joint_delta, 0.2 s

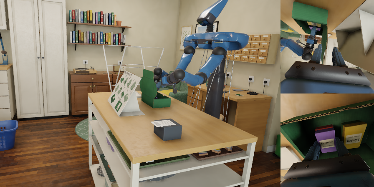R joints -29 36 77 -5 -104 27, 603 49 879, 17 1 -98, 0 100 0, 53. L joints 27 53 53 65 -113 -88, 670 304 1030, 13 -87 -48, 99 11 7, 36. Torso joints 613. Base. Camera 1389 1654 1309, -38 -90 -22, -93 38 5

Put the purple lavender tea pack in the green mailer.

R500501498500501500514 B500500500
